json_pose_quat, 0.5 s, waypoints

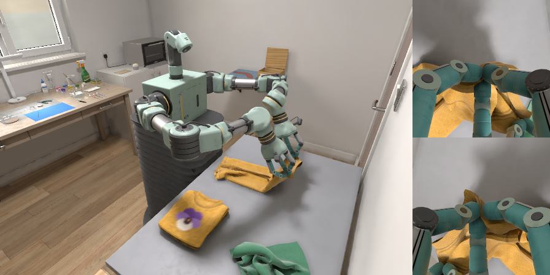R 612 -86 905, 50 14 -86, -86 -1 -50, 1, tips 0 -9 144, 9 5 143, -7 -1 141. L 599 46 906, 50 -10 -86, 87 8 49, 2, tips 0 9 143, 8 -3 143, -8 -3 142. Base. Camera 789 -846 1483, -50 71 -50, 82 57 -2
{"right": {"position": [0.612, -0.086, 0.905], "rotation": [0.229, -0.699, 0.664, -0.137], "gripper": 0.001, "thumb": [0.000, -0.009, 0.144], "index": [0.009, 0.005, 0.143], "middle": [-0.007, -0.001, 0.141]}, "left": {"position": [0.599, 0.046, 0.906], "rotation": [0.223, 0.663, 0.701, 0.140], "gripper": 0.002, "thumb": [0.000, 0.009, 0.143], "index": [0.008, -0.003, 0.143], "middle": [-0.008, -0.003, 0.142]}, "base": [0.000, 0.000, 0.000]}

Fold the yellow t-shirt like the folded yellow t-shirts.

{"right": {"position": [0.613, -0.085, 0.904], "rotation": [0.227, -0.699, 0.664, -0.136], "gripper": 0.014, "thumb": [0.000, 0.009, 0.132], "index": [-0.015, -0.008, 0.126], "middle": [0.015, -0.009, 0.125]}, "left": {"position": [0.601, 0.046, 0.905], "rotation": [0.223, 0.663, 0.701, 0.139], "gripper": 0.013, "thumb": [0.000, -0.009, 0.132], "index": [-0.015, 0.008, 0.125], "middle": [0.015, 0.009, 0.125]}, "base": [-0.031, -0.003, 0.000]}
